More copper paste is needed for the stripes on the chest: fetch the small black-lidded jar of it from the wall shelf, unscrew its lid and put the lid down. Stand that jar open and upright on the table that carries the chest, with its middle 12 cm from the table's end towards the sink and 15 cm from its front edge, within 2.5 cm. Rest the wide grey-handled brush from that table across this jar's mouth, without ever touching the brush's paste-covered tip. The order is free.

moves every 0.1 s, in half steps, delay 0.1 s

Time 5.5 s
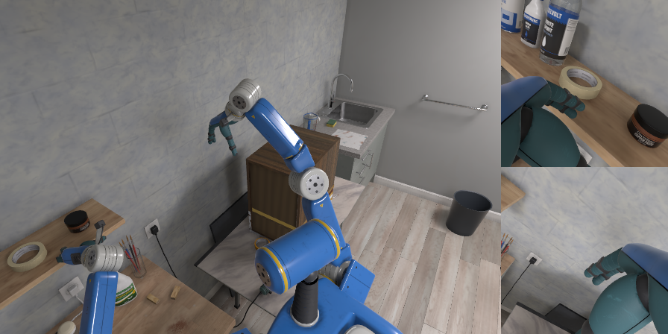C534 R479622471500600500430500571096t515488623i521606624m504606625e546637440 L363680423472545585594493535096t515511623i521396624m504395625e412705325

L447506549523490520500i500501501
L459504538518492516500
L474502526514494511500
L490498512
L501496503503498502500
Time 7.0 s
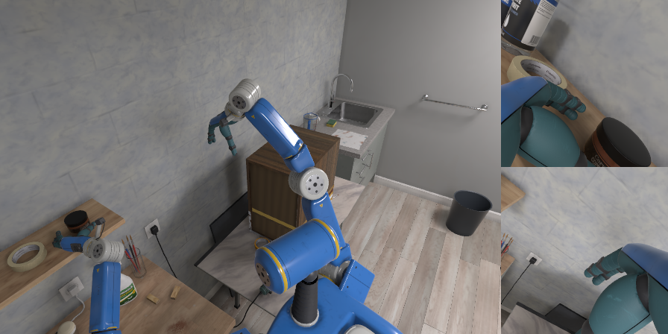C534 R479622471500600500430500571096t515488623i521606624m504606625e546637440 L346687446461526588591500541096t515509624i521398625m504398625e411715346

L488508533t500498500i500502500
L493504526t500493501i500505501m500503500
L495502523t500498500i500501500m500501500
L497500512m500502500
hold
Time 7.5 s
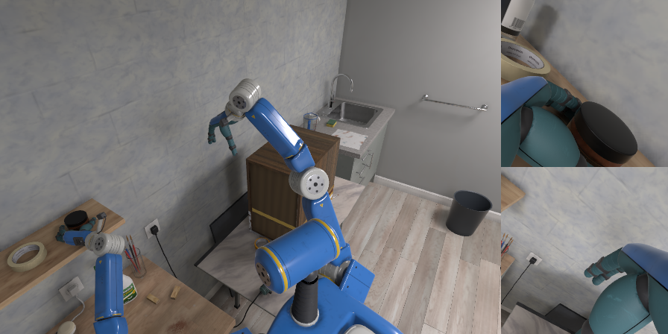C534 R479622471500600500430500571096t515488623i521606624m504606625e546637440 L343690454461526588591500541088t515504625i521402626m505400625e412715353

L503498499
Lt500495500i500505500m499506500
hold
Lt500495500i500505500
Lt500495500i500505500m499505500
Lt500495500i500505500m499505500
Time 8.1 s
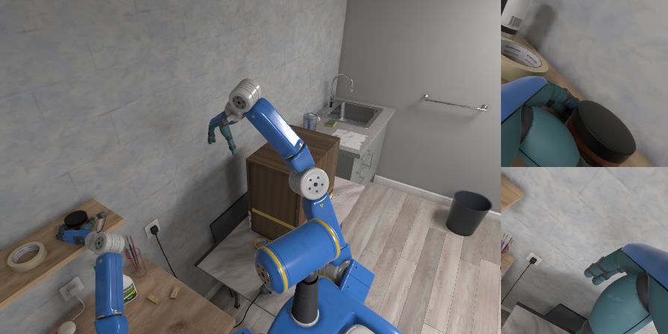C534 R479622471500600500430500571096t515488623i521606624m504606625e546637440 L342690454461526588591500541079t516500624i521406625m505405625e412715353

Lt500495500i500505500m499505500
Lt500495500i500505500m499505500
Lt500495500i500505500m499505500
Lt499500500i501500500m499505500
Li500499500m499505500
Lm499505500
Li500501500m499500500
Lt501483500i500511500m500505500
Lt502467496i499521499m500510499
Lt503456491i499528497m500515498
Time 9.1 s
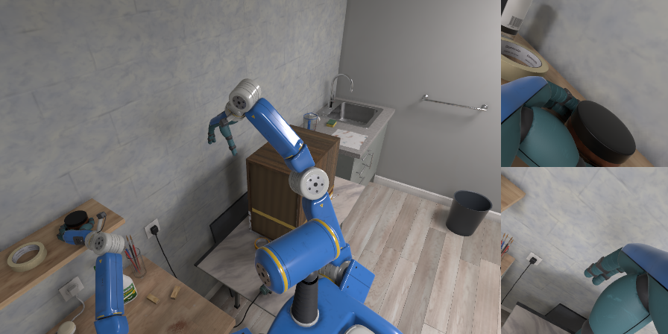C534 R479622471500600500430500571096t515488623i521606624m504606625e546637440 L343690454461526588591500541066t515493625i521412625m505412625e412715353

Li499528496
Lt503458490i499530495m500517497
hold
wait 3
R507508504500502500500 L511480498
R510518507500506500500 L518464495500502500500
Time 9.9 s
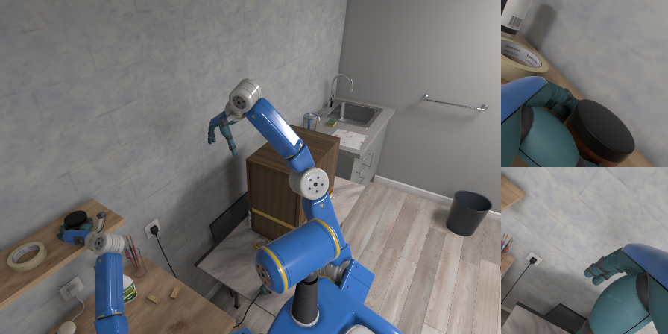C534 R479622471500600500430500571096t515488623i521606624m504606625e548637440 L343689454461526588591500541064t515491625i521413625m505412625e412714353

R517528511500508500500 L530452494499504502500
R520536513499510502500t500501500i500499500 L548454493499506502500
R523546515499512502500m500499500 L570464495502512501500e497492479
R525552516499514502500 L589478498502516501500e496498469
R524558518502516501500m500499500 L600492501500520500500e496504469
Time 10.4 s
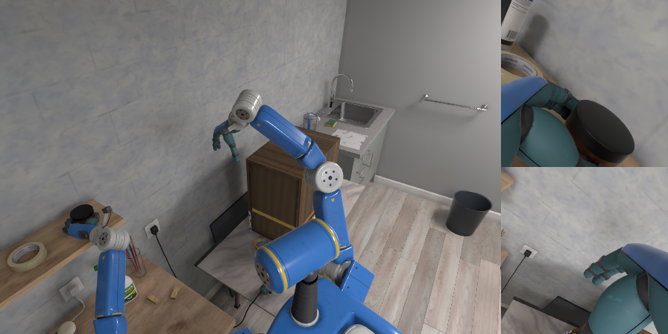C534 R482633475500600500437500578096t515489623i521604624m504606625e562638448 L356681453468526591594501533064t515491625i521413625m504412625e411712348

R521560519502516501500m500499500 L603496503500522500500e497506472
R523564520500516500500 L605498504500522500500
R523562520498516499500t500501501i500499501m500499500 L606496502500522500500
R525564521500518500500m500499500e531522530 L608496503498522499500
R523562520500518500500m500499500e528524530 L608496503498524499500
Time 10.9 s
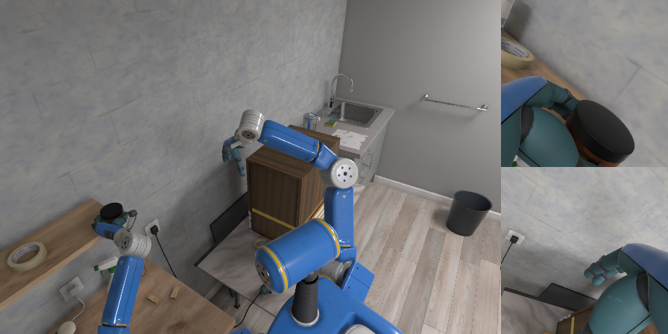C534 R487650480500600500450500586096t515489623i521604625m504605625e574641455 L383681454485526595599500515064t515491625i521413625m504412625e411713342

R523562520500516500500m500499500 L607496505500524500500
R523562520500516500500t500501500i500499500m500499500 L605496504500522500500e499500497
R523564520500518500500m500499500e523526531 L606496502500522500500e501496503
R523560520500518500500m500499500e517528533 L606494502500522500500e500496507
R521558519500516500500e517522525 L605496504500522500500e500498514
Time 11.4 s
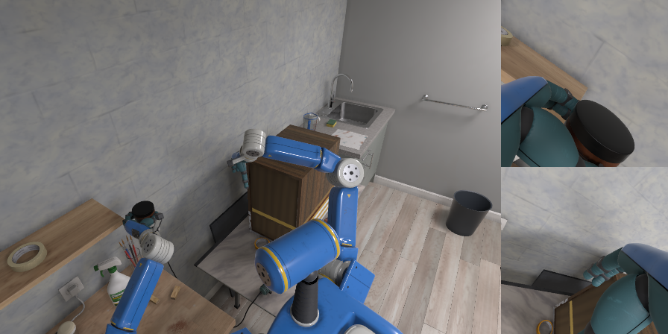C534 R492667485500600500464500593096t515491624i521603625m504603625e581647462 L410681456504526596600500496064t515491625i521413625m504412625e411713342

R520552518500514500500m500499500 L604498506500522500500e501498520
R517544514500512500500 L596496503500522500500e501498517
R515536510500510500500t500501500 L584496502500518500500
R510526507500508500500 L564496501500514500500
R507516504 L543498500500510500500
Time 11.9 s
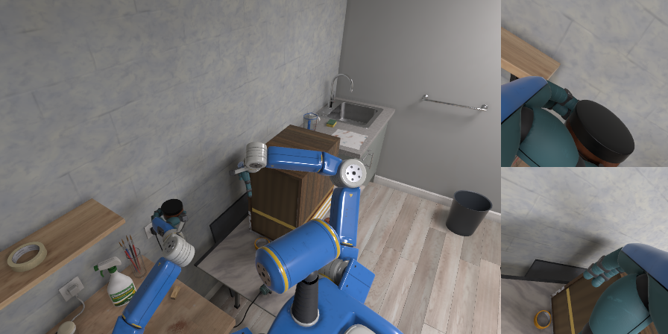C534 R496678489500600500473500596096t515492624i521603625m504603625e584650465 L433681457520526594598500479064t515491625i521413625m504412625e411713347

R504508501500502500500 L523496498
hold
L502496497
hold
hold
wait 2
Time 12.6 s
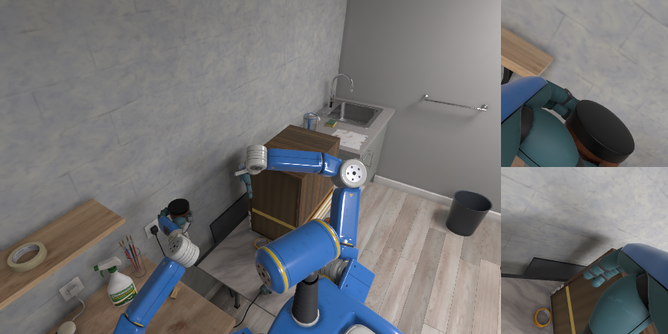C534 R496679490500600500474500597096t515492624i521603625m504603625e585651466 L436681457522526594597500477064t515491625i521413625m504412625e411713348

R503494495 L501498496
hold
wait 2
L501496498
hold
B499498501
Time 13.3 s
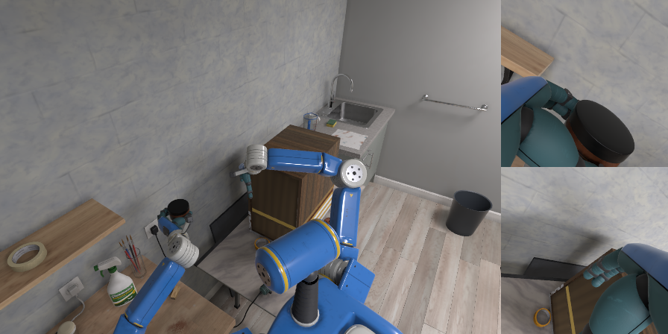C534 R496679489500600500474500597096t515492624i521603625m504603625e585650466 L436681457522526594597500477064t515491625i521413625m504412625e411713347

B498491503
B495480506
B492469509
B490459512
B488451515
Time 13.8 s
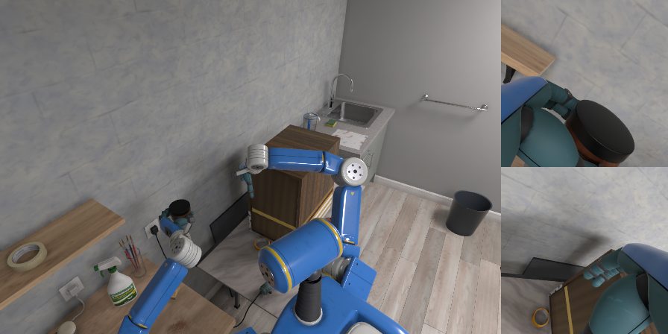C534 R498679490501600501473500596096t515492624i521603625m504603625e591651470 L438682457521525594598500479064t515491625i521413625m504412625e418713350

B486444517
B485440519
B485438519
B485438519
B485438519
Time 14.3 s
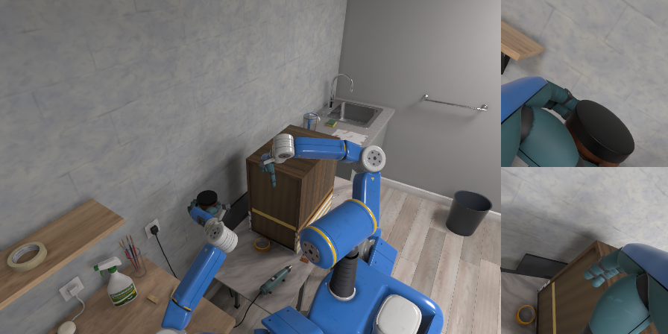C534 R522679508500600500466500594096t515492624i521603625m504603625e615651494 L465681470514526596599500486064t515491625i521413625m504412625e452713360

B486442518
B487448516
B489455514
B491462512
B493472509
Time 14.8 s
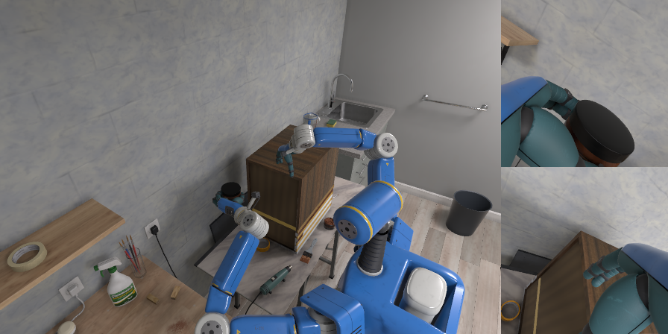C534 R538679522500600500460500592096t515492624i521603625m504603625e628650510 L483681481508526596600501492064t515491625i521413625m504412625e473713367

B495484505
B498494501
B500497500
B501493500
B500488500
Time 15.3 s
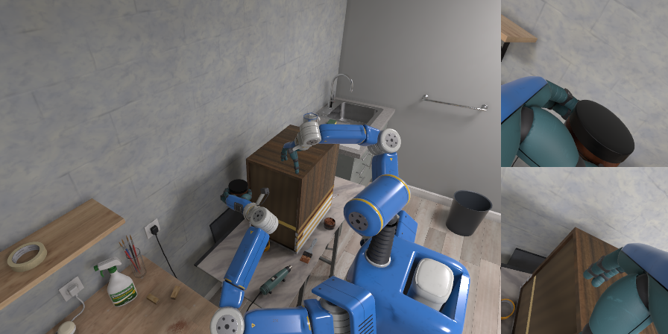C534 R541679525500600500459500591096t515492624i521603625m504603625e633650517 L487681483506526596600500494064t515491625i521413625m504412625e481713371

B500482500
B500477500
B500472500
B500469500
B500465501
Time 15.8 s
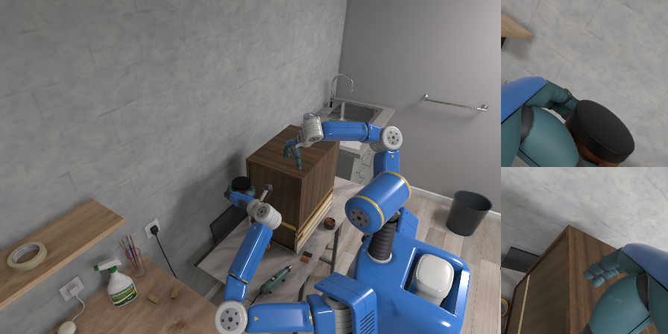C534 R549679535500600500459500591096t515492624i521603625m504603625e642651528 L494681493506526596600500493064t515491625i521413625m504412625e489713383

B500461501
B500457500
B501453500
B501449500
B500445500
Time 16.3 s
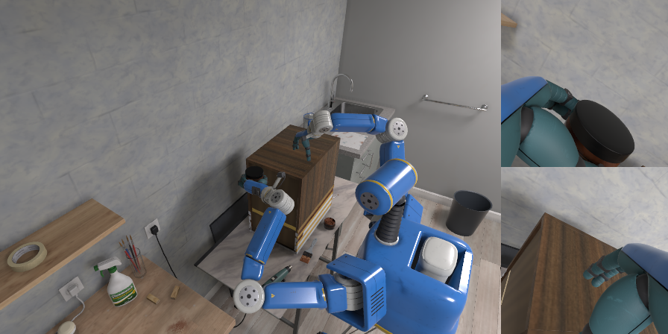C534 R561679553500600501459500591096t515492624i521603625m504603625e655651548 L507681511506526596600500494064t515491625i521413625m504412625e503713402

B500442500
B500439500
B500437500
B500434500
B501431501
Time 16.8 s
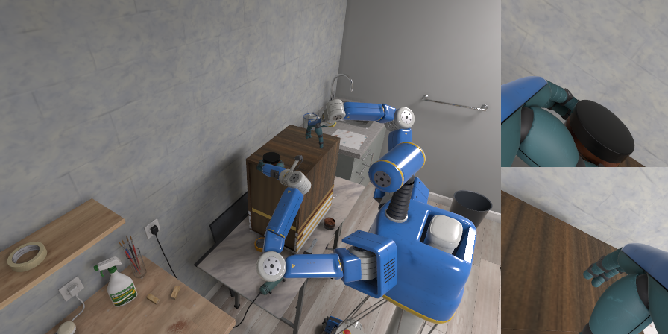C534 R581679581500600500459500591096t515492624i521603625m504603625e675651575 L527681539506526596600500494064t515491625i521413625m504412625e523713430

B501430501
B501429500
B500428500
B500426500
B500427500
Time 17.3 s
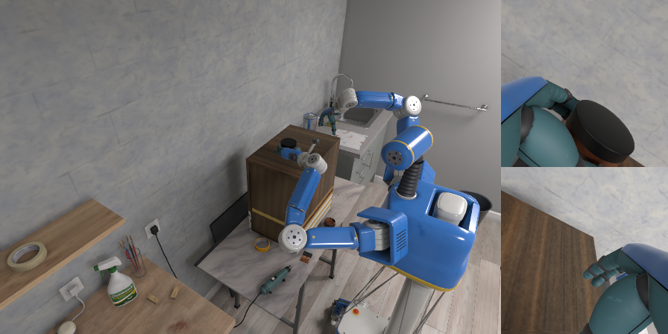C534 R601679609500600500458500591096t515492624i521603625m504603625e693651601 L547681567506526596600500494064t515491625i521413625m504412625e541713455

B501427500
B501427500
B500427501
B500427501
B500428500
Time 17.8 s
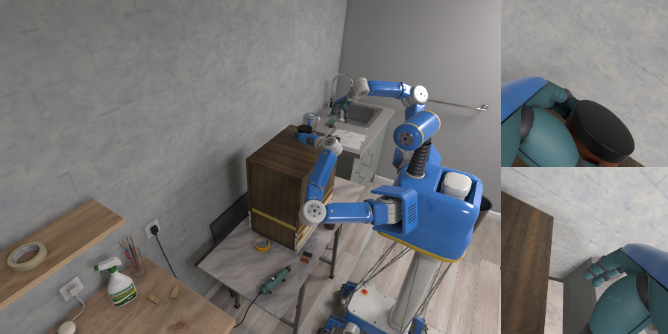C534 R627679646500600500458500591096t515492624i521603625m504603625e721650641 L573681604506526596600500494064t515491625i521413625m504412625e570713495

B500430500
B500432500
R501496496 B501433500
B501436500
B501439501
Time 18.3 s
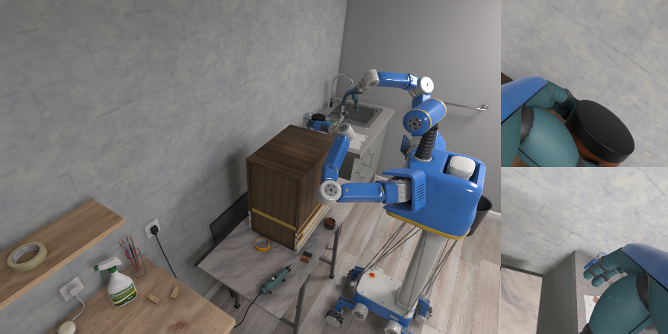C534 R650679677500600500458500591096t515492624i521603625m504603625e743650671 L595681635506526596600500494064t515491625i521413625m504412625e591713525

B500441501
B500444500
B500448500
B500451500
B500455500
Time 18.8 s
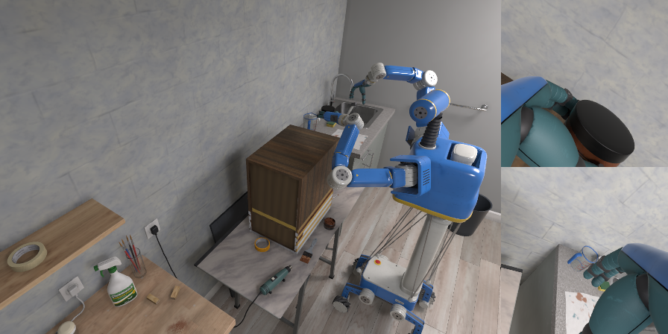C534 R668679703500600500458500591096t515492624i521603625m504603625e760651696 L613681661506526596600500494064t515491625i521413625m504412625e609713550

B500459500
B500463500
B500467500
B501472500
B501477500
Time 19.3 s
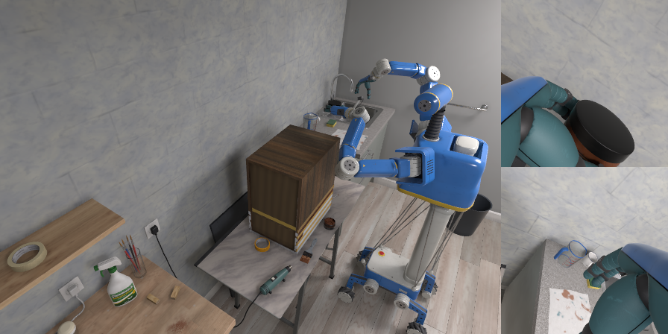C534 R679679719500600500458500591096t515492624i521603625m504603625e770650710 L624681676506526596600500494064t515491625i521413625m504412625e619713563

B500482500
B500486500
B500491500
B500496500
hold
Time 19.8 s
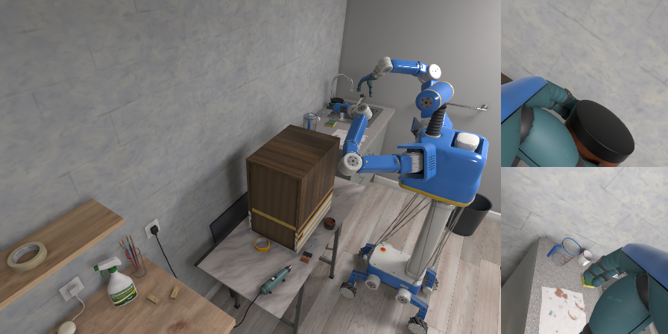C534 R684679727500600500458500591096t515492624i521603625m504603625e775650718 L630681684506526596600500494064t515491625i521413625m504412625e624713571

hold
hold
hold
hold
hold
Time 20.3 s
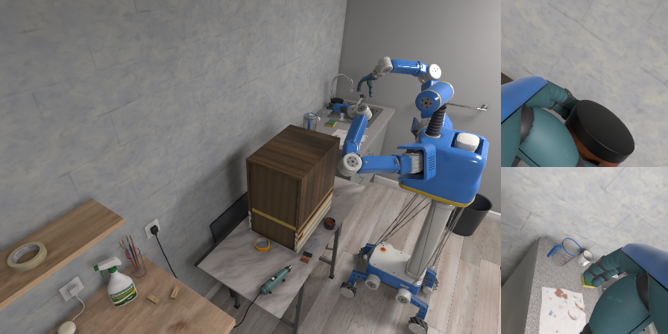C534 R683679726500600500458500591096t515492624i521603625m504603625e775651718 L629681683506526596600500494064t515491625i521413625m504412625e624713571

E512512
E536536
E562561
E574573
E563562
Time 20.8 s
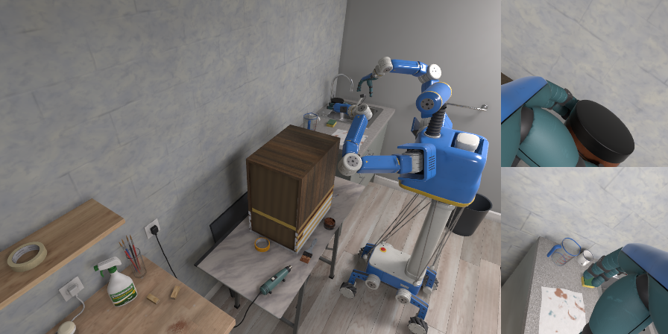C534 R684679726500600500458500591096t515492624i521603625m504603625e775651718 L630681684506526596600500494064t515491625i521413625m504412625e624713571

hold
hold
hold
hold
hold
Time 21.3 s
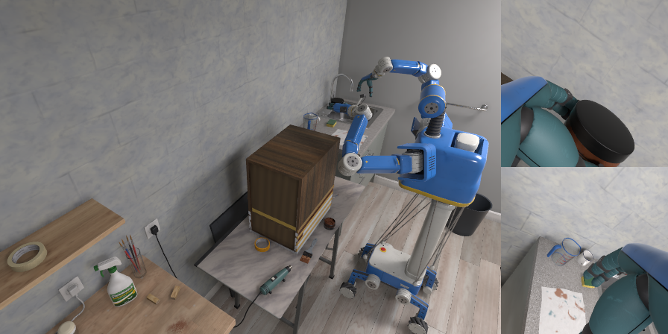C534 R684679726500600500458500591096t515492624i521603625m504603625e775651718 L629681684506526596600500494064t515491625i521413625m504412625e624713571

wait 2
L506516499
R503500496 L510538502500502500500
R499516494500502500500 L515566503
R494536489500506500500 L518584504500504500500
R487562484500510500500 L520598508500504500500e505562488
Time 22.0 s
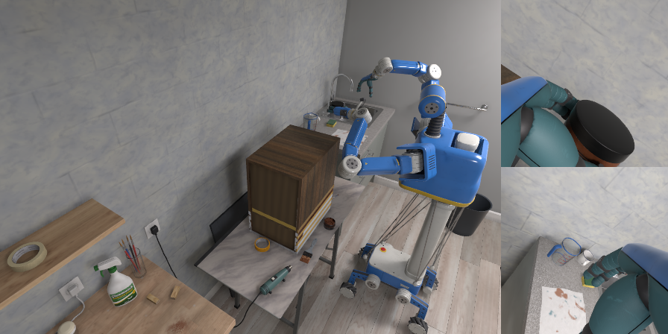C534 R683681725500600500459500591096t515492624i521603625m504603625e774651718 L631691684507526596600500493064t515491625i521413625m504412625e624721570

R483582480500514500500 L520606508500506500500e509566482
R482596478500516500500 L522608507t505458489i498530495m501516498e511568487
R483604475500516500500 L522610507500504500500e516574487
R482604473500516500500 L522608509500506500500e520572490
R482606473500518500500 L522608509e522574486
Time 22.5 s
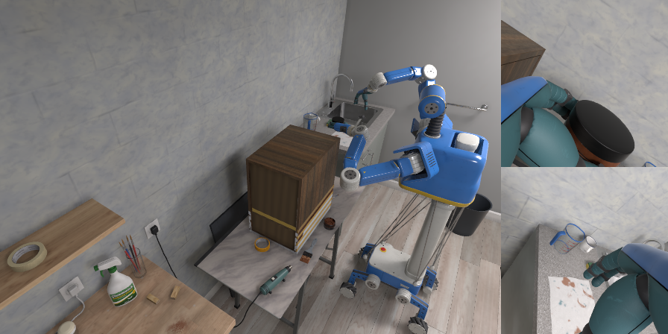C534 R678705720500600500471500596096t515492624i521603625m504603625e766651719 L636719687511526596599500489064t516492624i520413625m504413625e627739566

R480606474500518500500 L522608509500504500500e527574491
R480606474501516502500 L522610509500504500500e532574488
R480606474501516502500 L522610507500506500500e536572486
R480606474498516501500 L522610507t502458490e537570485
R480606474498518501500 L522608509500504500500e539566489
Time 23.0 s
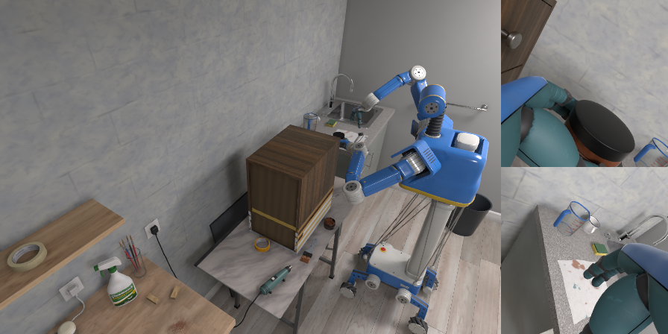C534 R673730715500600501484499599096t515492624i521603625m504603625e751652717 L641745689514526595599500485064t517492624i520413625m504413625e634754564

R481604476500518500500 L522608509500504500500e545562490
R481604476501516502500 L522608509500504500500e549564490
R480604474501516502500 L522608509500506500500e564576489
R483604475500516500500 L522608509e570574491
R481604476498516501500 L522608507500504500500
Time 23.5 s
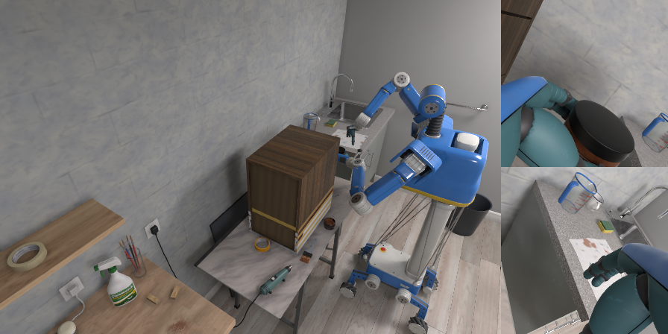C534 R668758708500600500500500600096t515492624i521603625m504603625e728661714 L647774692519526595598500481064t516492624i520413625m504413625e647772561

R481604476499516503500 L522608509500504500500e578564498
R481606476501518502500 L522610509500504500500e587564502
R481606476500518500500 L522608509500504500500e599564507
R481606476500516500500 L520608508500504500500
R484604477499514503500 L521608510500504500500t502458490
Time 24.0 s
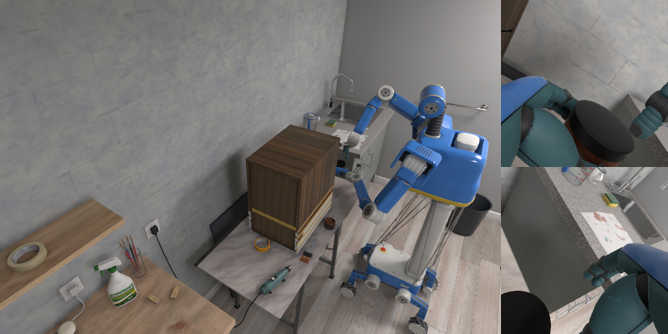C534 R661789702501600500517500599096t515492624i521603625m504603625e705684708 L653806694523526594597500476064t516492624i520413625m504413625e673792562

R485602481499514503500 L521608510500504500500e616546537
R490592485500512500500 L517598507
R494582489500508500500 L513588504500502500500
R497574495 L510574502
R498570496501502502500 L507566501
